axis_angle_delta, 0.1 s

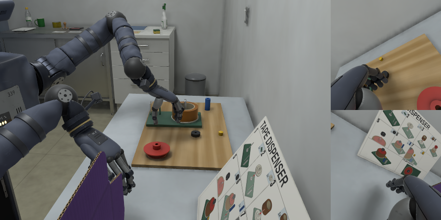R 539 -61 118, 0 0 -100, 100 0 0, 96, tips 15 -12 123, 21 106 124, 4 106 125, -13 107 122, -28 104 102. L 512 325 104, 0 0 -100, -80 -60 0, 64, tips 15 -7 125, 21 -87 126, 4 -85 125, -12 -86 122, -28 -87 109. Base. Camera 918 -534 556, -40 83 -40, 90 43 -1

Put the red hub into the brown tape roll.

right position: 0.0 0.0 0.0
left position: 0.2 -4.8 -0.9; rotation: 0.14 -0.09 -0.99 0.7; gripper: 5.5; thumb: 0.0 -0.3 0.0; index: 0.0 0.1 0.0; middle: 0.0 0.1 0.0; ring: 0.0 0.0 0.0; little: 0.0 0.0 0.0
base: 0.0 0.0 0.0
